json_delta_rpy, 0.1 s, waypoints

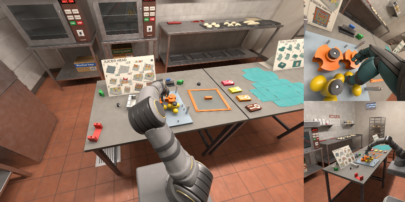R 564 -55 128, -1 0 -100, 73 -69 0, 43, tips 9 12 104, 19 67 105, 3 67 105. Base. Head -12 47. Camera 18 143 713, 67 -14 -73, -20 -98 0

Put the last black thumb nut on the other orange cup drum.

{"arm": {"position": {"x": 38.3, "y": -32.8, "z": -5.4}, "rotation": {"roll": -0.2, "pitch": -0.5, "yaw": 8.0}, "grip": 0.55, "thumb": {"thumb_x": 2.5, "thumb_y": -1.5, "thumb_z": 0.3}, "index": {"index_x": -0.7, "index_y": 0.3, "index_z": 0.1}, "middle": {"middle_x": 0.3, "middle_y": -0.3, "middle_z": 0.1}}, "base": {"forward": 0.1, "left": 0.0, "turn_left": 0.0}}
